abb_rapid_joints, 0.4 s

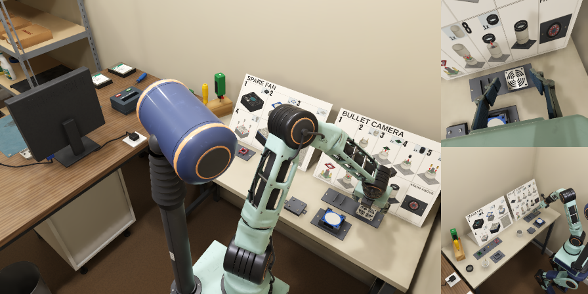R joints -10 27 -45 117 68 32 -80, 538 -202 71, 49 -3 -87, -6 -100 0, 78. Torso joints 249. Base. Camera -381 -215 1008, 61 44 -66, 58 -82 -1
MoveAbsJ [-10.4,26.7,-45.3,117.2,67.6,32.3,-79.8], vmax, fine, tool0;
g_MoveTo 77.9;
Set_torso [248.8];
Set_base [0.0,0.0,0.0];

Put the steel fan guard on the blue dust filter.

MoveAbsJ [-8.7,27.8,-43.3,117.3,70.8,31.7,-82.6], vmax, fine, tool0;
g_MoveTo 74.9;
